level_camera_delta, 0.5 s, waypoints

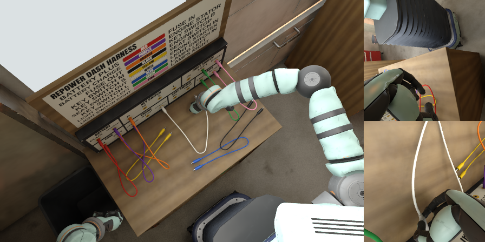R 61 1034 420, 9 70 71, -68 56 -47, 1, tips 14 29 91, 15 48 92, 5 38 52. L -237 931 3, -38 80 47, -91 -42 -2, 10, tips 14 -23 90, 14 -56 91, 5 -36 63. Base. Camera 1075, 0 95 31, 100 0 0

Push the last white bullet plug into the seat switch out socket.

R484507522500497499499t503513493i503487491m500500500 L500500500500500500500t500500500i499500500m500500500 B500500500
